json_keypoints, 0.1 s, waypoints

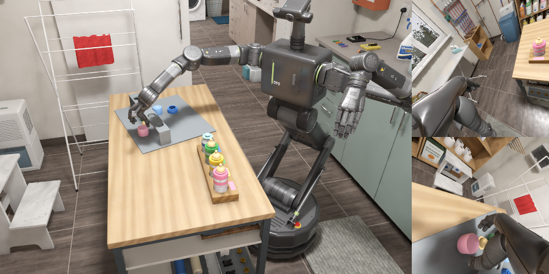R 588 -480 78, -27 -7 -96, 25 -97 0, 68, tips 15 5 124, 24 88 125, 6 89 125, -10 40 66, -22 39 60. L 350 396 317, 0 0 -100, -97 -25 0, 96, tips 15 12 123, 21 -106 124, 4 -106 125, -13 -107 122, -28 -104 102. Base. Camera 1399 759 950, -60 -58 -55, -69 72 -2
{"right": {"points": [619.9, -471.4, 193.5, 576.7, -437.1, 78.2, 598.8, -522.4, 78.1], "thumb": [15.1, 5.3, 124.4], "index": [23.7, 88.3, 125.4], "middle": [6.3, 88.6, 125.4], "ring": [-9.9, 40.2, 66.0], "little": [-21.7, 39.4, 59.9]}, "left": {"points": [350.1, 395.9, 436.7, 294.1, 381.6, 316.6, 406.5, 410.1, 316.8], "thumb": [15.1, 12.0, 123.1], "index": [21.1, -105.7, 124.2], "middle": [4.0, -106.2, 125.3], "ring": [-12.5, -106.9, 121.5], "little": [-28.1, -104.4, 102.2]}, "base": [0.0, 0.0, 0.000]}

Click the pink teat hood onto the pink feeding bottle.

{"right": {"points": [614.7, -474.2, 161.4, 571.7, -439.8, 46.1, 593.6, -525.1, 46.1], "thumb": [15.3, 5.5, 124.4], "index": [23.7, 88.8, 125.4], "middle": [6.3, 88.7, 124.8], "ring": [-9.7, 40.2, 66.6], "little": [-21.5, 39.4, 60.0]}, "left": {"points": [350.5, 396.7, 436.3, 294.3, 382.4, 316.2, 406.9, 410.3, 316.3]}, "base": [-0.1, -0.5, 0.000]}
